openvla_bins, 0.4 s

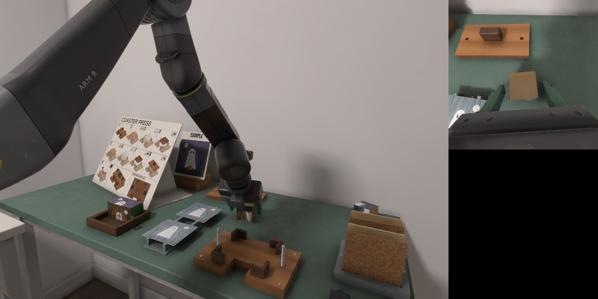R 63 173 798, 19 65 73, 94 8 -32, 72. Base. Camera 366, 1 -98 -20

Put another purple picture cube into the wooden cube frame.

128 129 129 128 128 128 75 128 128 128
